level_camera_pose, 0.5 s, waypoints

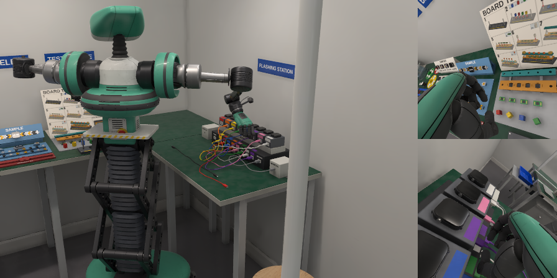R 193 650 1912, 7 100 0, 48 -3 -88, 8, tips 17 31 107, 18 64 108, 6 44 74, -10 40 66, -21 39 59. L -691 516 2125, -1 100 -1, 93 0 -36, 8, tips 18 -31 107, 18 -64 108, 6 -44 75, -10 -40 66, -21 -39 59. Base. Camera 763, 0 32 95, 100 0 0
R548662728507600500548497412008t500500500i500500500m500500500r500500500l500500500 L327629781499600499593500464008t500500500i500500500m500500500r500500500l500500500 B500500500

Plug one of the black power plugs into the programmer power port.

R534656725506600500566496425007i500499500 L327629781499600499593500464009
